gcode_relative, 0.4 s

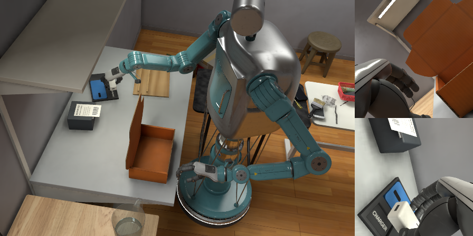R 578 -295 879, 3 -43 -90, 100 7 0, 29, tips 15 25 124, 21 69 125, 4 70 125. L 346 319 902, 65 -17 -74, -72 19 -67, 45, tips 15 -17 124, 21 -77 125, 4 -76 125. Base. Camera 643 1044 2054, -21 -66 -73, -97 21 10

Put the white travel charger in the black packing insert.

T1 G91 G1 X0.2 Y-0.3 Z-5.0 A0.2 B0.1 C-0.3 S14.2
T2 G91 G1 X0.0 Y0.0 Z0.0 A0.0 B0.0 C0.0 S45.1
